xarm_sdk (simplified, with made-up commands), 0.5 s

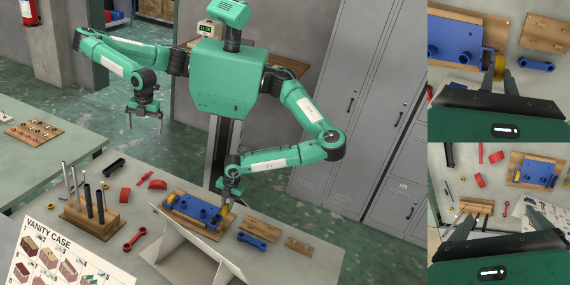R 485 -221 423, 0 0 -100, -10 99 0, 110. L 483 147 139, 0 1 -100, 21 98 1, 21. Base. Camera 1537 269 1141, -82 -16 -55, -26 96 10
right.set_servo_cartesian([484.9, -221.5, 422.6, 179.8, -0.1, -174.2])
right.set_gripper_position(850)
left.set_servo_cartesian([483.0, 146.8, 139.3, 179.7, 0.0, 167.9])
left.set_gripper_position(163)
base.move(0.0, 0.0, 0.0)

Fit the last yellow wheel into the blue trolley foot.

right.set_servo_cartesian([484.8, -222.0, 422.2, 179.8, -0.2, -174.2])
left.set_servo_cartesian([491.9, 108.0, 122.5, 179.8, 0.0, 167.8])
left.set_gripper_position(0)
